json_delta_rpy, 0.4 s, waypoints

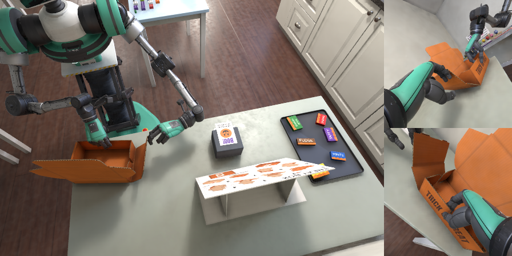R 481 32 56, 5 2 -100, 99 12 5, 0, tips 18 42 121, 21 56 123, 7 51 123, -10 43 55, -22 42 51. L 555 244 94, 20 -70 -68, -19 65 -73, 33, tips 15 -23 125, 23 -72 125, 7 -71 126, -10 -40 66, -21 -39 60. Base. Camera 1029 304 927, -50 11 -86, 28 96 -4

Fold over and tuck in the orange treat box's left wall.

{"right": {"position": {"x": -2.9, "y": 0.3, "z": -18.4}, "rotation": {"roll": -0.4, "pitch": 1.1, "yaw": 0.2}, "thumb": {"thumb_x": 2.0, "thumb_y": 28.4, "thumb_z": -16.3}, "index": {"index_x": -0.8, "index_y": -14.0, "index_z": -6.1}, "middle": {"middle_x": -2.7, "middle_y": -14.6, "middle_z": -8.4}, "ring": {"ring_x": -0.1, "ring_y": 0.2, "ring_z": -0.3}, "little": {"little_x": 0.7, "little_y": -0.8, "little_z": 0.7}}, "left": {"position": {"x": 1.0, "y": -17.1, "z": 7.1}, "rotation": {"roll": 2.5, "pitch": 0.9, "yaw": -4.9}, "grip": 0.40, "thumb": {"thumb_x": 0.0, "thumb_y": 3.0, "thumb_z": 0.0}, "index": {"index_x": 1.0, "index_y": -3.0, "index_z": 1.0}, "middle": {"middle_x": 0.0, "middle_y": -2.0, "middle_z": 0.0}, "ring": {"ring_x": -0.1, "ring_y": 0.0, "ring_z": 0.1}, "little": {"little_x": 1.0, "little_y": 0.1, "little_z": -0.3}}, "base": {"forward": 0.0, "left": 0.1, "turn_left": 0.0}}
